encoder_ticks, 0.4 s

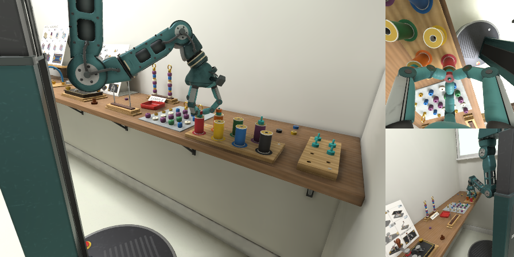R joints 7 -14 134 -12 -83 -165, 332 -53 77, -3 -1 -100, -91 41 2, 15, tips 0 -17 135, 13 8 136, -13 8 135. Torso joints 715. Base. Camera 12 -619 278, 43 83 -36, 89 -46 3
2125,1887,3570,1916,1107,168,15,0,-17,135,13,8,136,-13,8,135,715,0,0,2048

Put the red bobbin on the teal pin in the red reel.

2125,1888,3573,1916,1103,167,22,0,-21,136,16,9,136,-17,9,136,715,0,0,2048
